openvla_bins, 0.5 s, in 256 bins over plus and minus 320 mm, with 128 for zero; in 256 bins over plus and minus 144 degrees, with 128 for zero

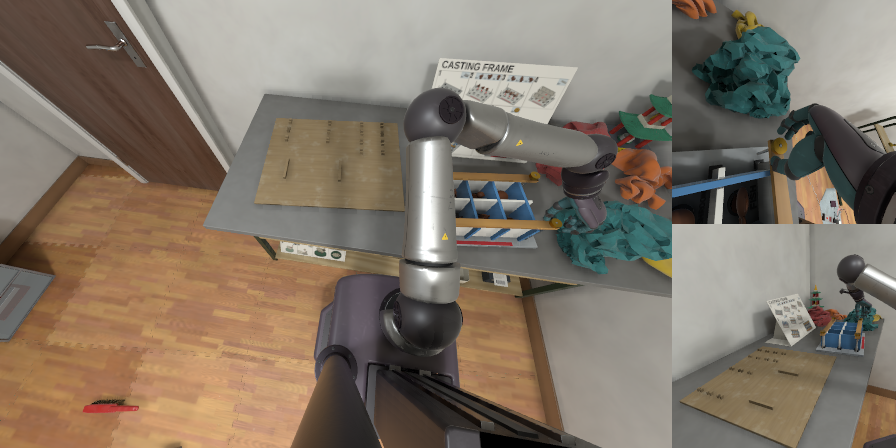R 614 -5 619, 0 45 90, 84 49 -24, 36, tips 15 21 124, 24 73 125, 6 72 125, -10 40 66, -21 39 60. Base. Camera 670, 0 -44 -90

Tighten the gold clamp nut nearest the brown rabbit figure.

114 117 123 128 124 120 96 128 128 128 128 128 128 128 128 128 128 128 128 128 128 128 128 128 128
